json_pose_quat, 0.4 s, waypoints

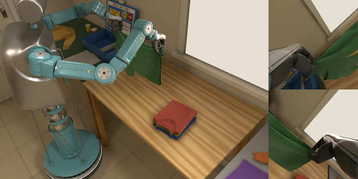R 659 -247 365, 8 3 -100, 94 34 9, 0, tips 16 39 123, 16 57 124, 6 45 63. L 534 100 364, 8 3 -100, -94 -32 -8, 0, tips 15 -38 122, 16 -58 124, 6 -45 63. Base. Camera 196 -1210 989, 23 73 -64, 93 -35 -7
{"right": {"position": [0.659, -0.247, 0.365], "rotation": [0.026, 0.574, 0.817, 0.035], "gripper": 0.000, "thumb": [0.016, 0.039, 0.123], "index": [0.016, 0.057, 0.124], "middle": [0.006, 0.045, 0.063]}, "left": {"position": [0.534, 0.100, 0.364], "rotation": [0.032, -0.813, 0.581, -0.024], "gripper": 0.000, "thumb": [0.015, -0.038, 0.122], "index": [0.016, -0.058, 0.124], "middle": [0.006, -0.045, 0.063]}, "base": [0.000, 0.000, 0.000]}

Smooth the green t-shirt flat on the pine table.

{"right": {"position": [0.677, -0.232, 0.352], "rotation": [0.027, 0.572, 0.819, 0.036], "gripper": 0.001, "thumb": [0.016, 0.044, 0.121], "index": [0.017, 0.051, 0.122]}, "left": {"position": [0.533, 0.108, 0.346], "rotation": [0.031, -0.831, 0.555, -0.019], "thumb": [0.016, -0.041, 0.121], "index": [0.016, -0.055, 0.123], "middle": [0.006, -0.044, 0.064]}}
